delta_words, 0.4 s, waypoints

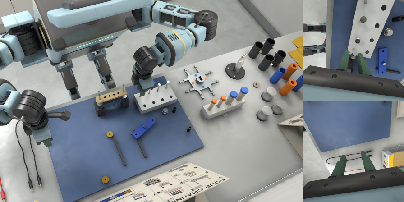R -261 885 378, 0 100 0, 42 0 -91, 42. L 64 971 652, 0 100 0, 42 1 -91, 24. Base. Camera 1066, 10 85 52, 99 -11 0

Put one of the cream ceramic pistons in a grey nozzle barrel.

R right 0 L right 0 tipaway 0 close 16 B500500500
